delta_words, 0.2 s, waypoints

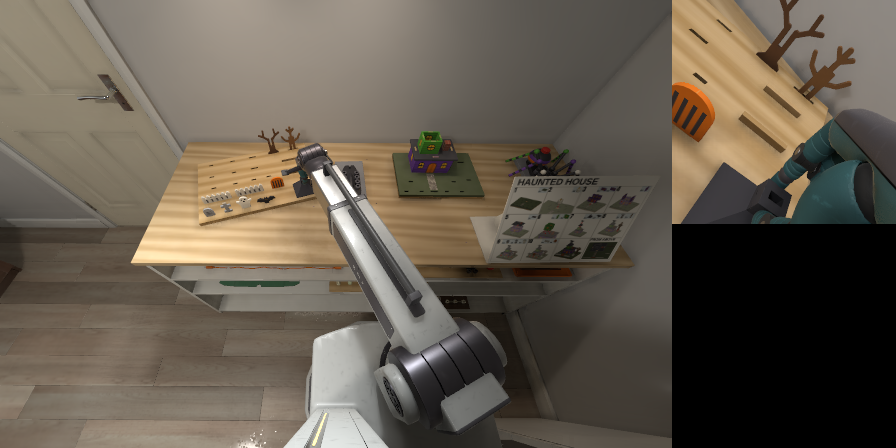R -119 721 672, 0 100 1, -30 -1 95, 0, tips 20 33 123, 21 64 123, 5 29 74, -8 26 70, -17 29 63. Base. Head 0 57. Camera 799, 0 84 54, 100 0 0

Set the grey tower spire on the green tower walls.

R up 1 tipaway 0t501515494i499488497m500500500r500500498l501501501
